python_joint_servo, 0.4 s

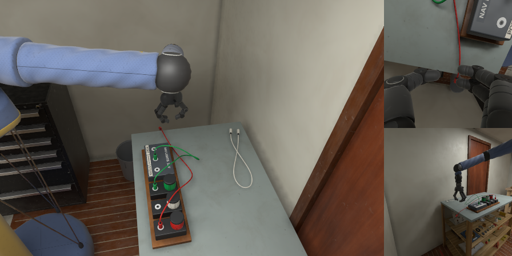R joints 86 66 -108 100 -72 -5 -14, 662 -538 110, -4 -2 -100, -74 67 1, 34, tips 0 -28 157, 15 28 159, -15 28 159. Torso joints 897. Base. Camera -282 -1120 1056, 67 33 -67, 46 -89 3
arm.servo_j([1.505, 1.147, -1.876, 1.749, -1.258, -0.094, -0.238])
arm.gripper.move(0.034)
arm.move_thumb(0.000, -0.028, 0.157)
arm.move_index(0.015, 0.028, 0.159)
arm.move_middle(-0.015, 0.028, 0.159)
torso.move(0.897)
base.move(0.000, 0.000, 0.000)

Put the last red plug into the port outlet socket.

arm.servo_j([1.477, 0.882, -1.904, 1.587, -1.448, -0.052, -0.036])
arm.gripper.move(0.038)
arm.move_thumb(0.000, -0.031, 0.159)
arm.move_index(0.015, 0.030, 0.160)
arm.move_middle(-0.015, 0.030, 0.161)
torso.move(0.893)
base.move(0.000, 0.000, -0.001)
